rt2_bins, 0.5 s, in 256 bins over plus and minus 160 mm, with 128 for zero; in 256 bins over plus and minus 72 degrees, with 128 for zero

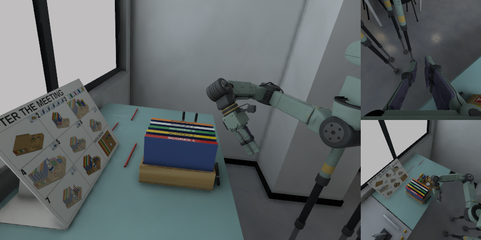R 519 17 894, -60 42 -68, 57 82 1, 17. Base. Camera 784 679 1269, 1 -91 -41, -99 -6 10

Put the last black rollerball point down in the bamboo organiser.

0 162 133 102 99 85 127 219 128 128 128
